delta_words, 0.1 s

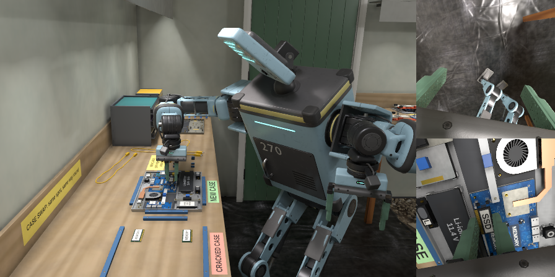R -130 540 1307, -1 100 0, -100 -1 -2, 21. L 364 439 809, 0 100 0, -94 0 35, 110. Base. Camera 591, 0 28 96, 100 -1 0

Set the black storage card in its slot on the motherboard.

R down 2 close 3 L right 0 B500500500
